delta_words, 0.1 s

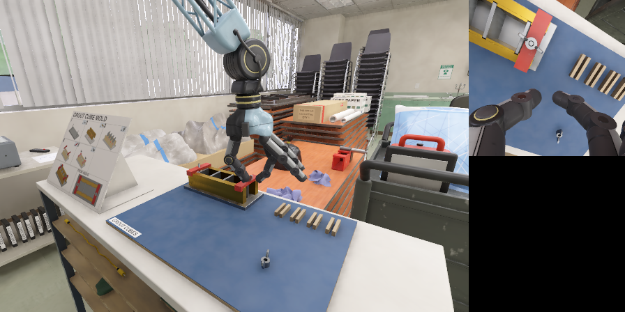R 43 229 549, 6 100 4, 98 -5 -21, 15, tips 0 -20 176, 30 122 159, 0 18 178, -30 123 158. Camera 1220, -1 31 95, 100 2 0

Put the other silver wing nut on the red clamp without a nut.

R right 5 down 16 near 54 tipaway 2 cw 4 tipright 1 open 2t500499500i500503498m500501500r500501499
